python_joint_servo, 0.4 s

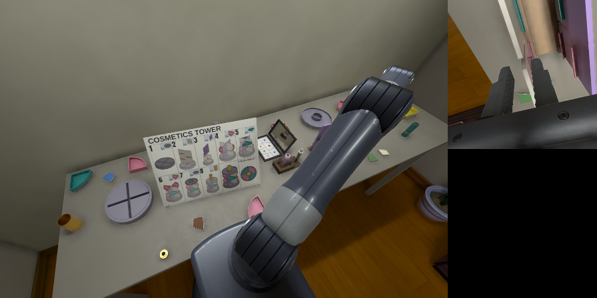R joints 68 58 41 0 82 -152, 292 -574 211, 0 1 -100, 99 -10 0, 22. Torso joints 521. Base. Camera 10 121 760, 57 -24 -78, -39 -92 0
arm.servo_j([1.187, 1.009, 0.714, -0.001, 1.425, -2.654])
arm.gripper.move(0.022)
torso.move(0.521)
base.move(0.000, 0.000, 0.000)

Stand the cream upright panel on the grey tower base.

arm.servo_j([1.185, 1.051, 0.770, -0.001, 1.324, -2.652])
